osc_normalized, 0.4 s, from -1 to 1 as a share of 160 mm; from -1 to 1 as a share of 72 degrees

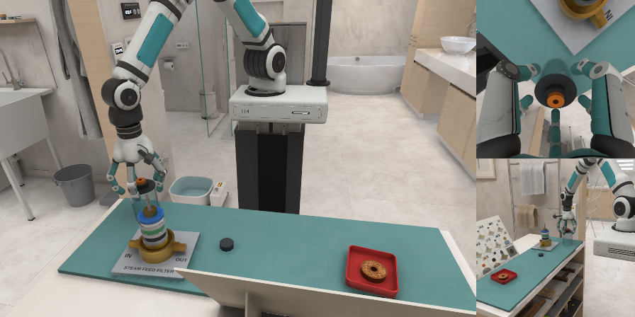R 503 -275 120, -1 0 -100, -4 -100 0, 87, tips 0 -52 147, 49 -16 146, 30 42 147, -30 42 146, -49 -16 147. Base. Camera 1131 152 553, -86 -21 -46, -22 98 -4

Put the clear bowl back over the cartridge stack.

[-0.001, 0.000, -0.061, 0.000, 0.000, 0.000, -0.11, 0.000, 0.000, 0.000, 0.000, 0.000, 0.000, 0.000, 0.000, 0.000, 0.000, 0.000, 0.000, 0.000, 0.000, 0.000, 0.000, 0.000, 0.000]
